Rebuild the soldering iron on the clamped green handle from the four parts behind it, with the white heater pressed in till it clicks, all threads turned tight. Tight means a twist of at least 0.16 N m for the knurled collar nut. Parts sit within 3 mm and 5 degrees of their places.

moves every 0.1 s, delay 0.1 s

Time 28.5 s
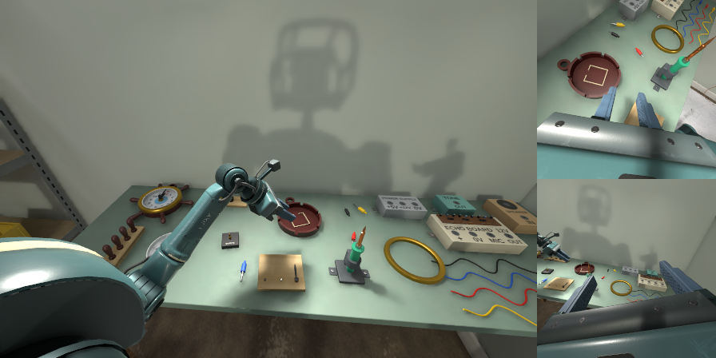C534 R608550259498507600592462505110e582614186 L507608369565571528540500408036e430608303 E528534

L451508532501481500500e481500490
L450508532500481500500e484499492
L451508532500481500500e487499493
L451509532500481501500e490499495
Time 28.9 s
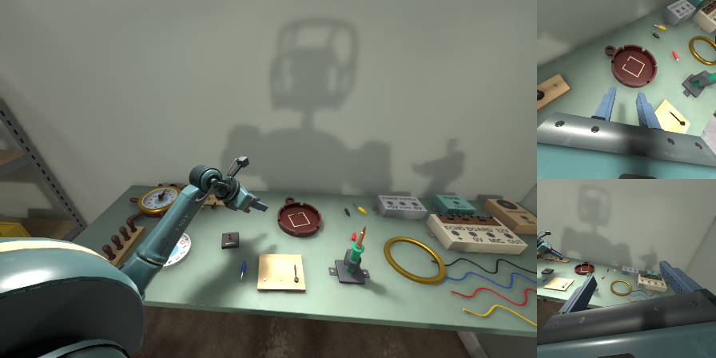C534 R608550259498507600592462505110e582614186 L489610380556570543561500420036e424608300 E528534

L451510532500481501500e492499496
L451510532500481500500e494498498
L451511531501481500500e496498500
L452511531501481500500e498498502
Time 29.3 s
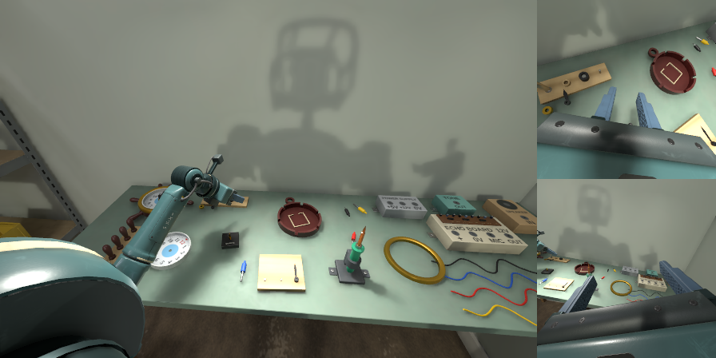C534 R608550259498507600592462505110e582614186 L468614393543571556580500440036e420607298 E528534

L453512531500482501500e500497505
L454513531500482501500
L457514530500483500500
L463515527501486500500
